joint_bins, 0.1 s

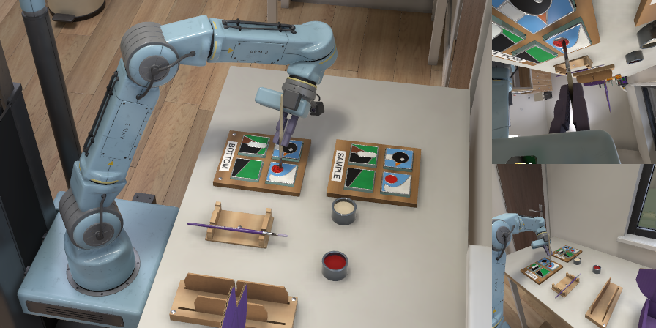R joints -36 20 -9 86 -82 135 80, 455 108 97, -19 -70 -68, 97 -25 -1, 6. Torso joints 199. Camera 672 -1070 1193, -17 70 -70, 98 21 -3

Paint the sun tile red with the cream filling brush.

128 128 128 128 128 128 128 0 128
